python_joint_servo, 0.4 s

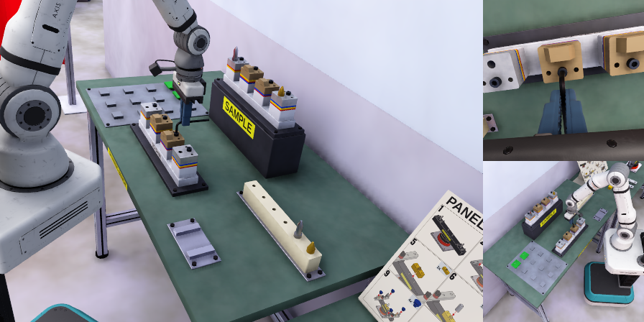R joints 21 17 127 0 37 15, 429 -141 133, -2 1 -100, 59 81 0, 5. Torso joints 556. Base. Camera -458 -724 691, 77 35 -53, 48 -87 13
arm.servo_j([0.366, 0.293, 2.224, 0.000, 0.642, 0.265])
arm.gripper.move(0.005)
torso.move(0.556)
base.move(0.000, 0.000, 0.000)

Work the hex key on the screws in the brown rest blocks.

arm.servo_j([0.374, 0.295, 2.229, 0.004, 0.634, 0.399])
arm.gripper.move(0.000)
base.move(0.000, 0.000, -0.001)
